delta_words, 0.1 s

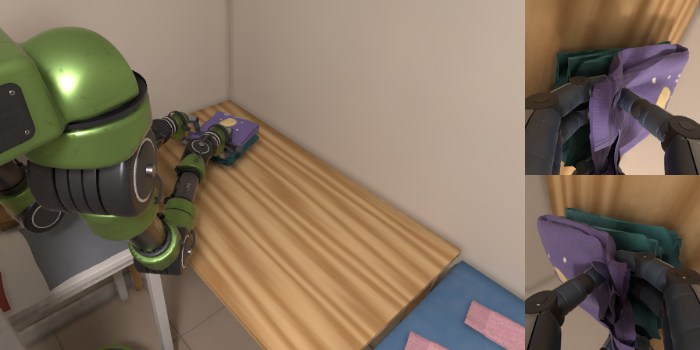R -80 757 1093, 23 68 70, -32 73 -60, 3, tips 0 -11 144, 12 9 145, -12 10 146. L -190 756 1147, 42 68 60, 30 -73 62, 4, tips 0 11 144, 12 -10 146, -12 -11 145. Base. Camera 819, 3 63 78, 100 -5 0

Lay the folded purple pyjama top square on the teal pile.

R right 3 up 6 away 4 tipaway 0 open 12t500493501i500506501m500507501 L right 2 up 5 away 4 tipaway 0 open 12t500507501i500493501m500493501 B500500500
